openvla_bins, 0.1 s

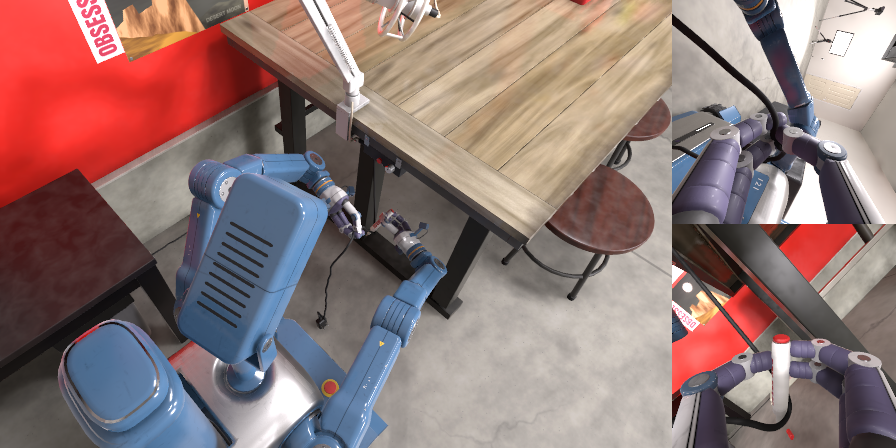R 160 -33 1400, -51 -74 44, 59 7 80, 11, tips 0 -17 130, 12 12 130, -12 10 130. L 63 24 1198, 60 78 -17, 38 -47 -80, 0, tips 0 -6 140, 12 -5 142, -12 3 144. Camera 1491, 3 -58 -81

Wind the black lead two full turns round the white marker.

128 128 128 128 128 128 0 128 128 128 128 128 128 128 128 128 128 128 128 128 128 128 0 128 128 128 128 128 128 128 128 128
